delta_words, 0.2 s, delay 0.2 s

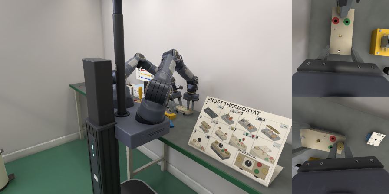R 343 556 1392, 0 100 0, 85 0 -52, 22. L 264 577 1478, 28 90 -34, -77 0 -64, 66. Base. Camera 612, 0 31 95, 100 0 0

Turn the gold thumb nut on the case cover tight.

R left 1 away 1 cw 29 close 6 L near 1 ccw 1 close 5 B500500500
